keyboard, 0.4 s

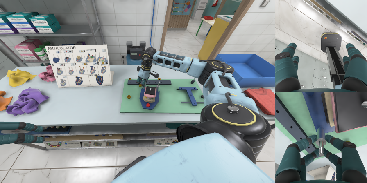R 32 489 491, -13 99 5, -44 -1 -90, 15, tips 19 -16 130, 19 16 131, -19 6 128, -19 -6 127. L -344 299 52, 0 100 0, 84 0 55, 112, tips 19 66 131, 19 -66 131, -19 -66 131, -19 66 131. Base. Head -33 50. Camera 574, 0 76 64, 100 0 0

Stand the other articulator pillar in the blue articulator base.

R> f6 s1 x15
